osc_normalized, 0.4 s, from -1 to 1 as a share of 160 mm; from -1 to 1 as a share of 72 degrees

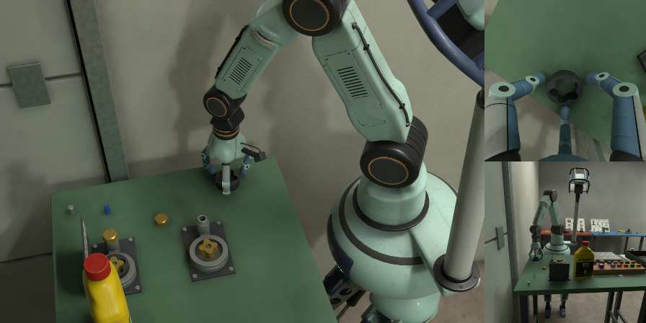R 283 -211 25, 0 0 -100, 97 25 0, 71, tips 0 -44 146, 38 22 146, -38 22 146. Base. Camera 507 820 1172, -17 -67 -72, -97 25 -1

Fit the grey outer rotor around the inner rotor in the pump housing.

[0.002, 0.001, -0.003, 0.000, 0.000, 0.000, 0.13, 0.000, 0.032, 0.000, -0.027, -0.014, 0.000, 0.025, -0.013, 0.000, 0.000, 0.000, 0.000]
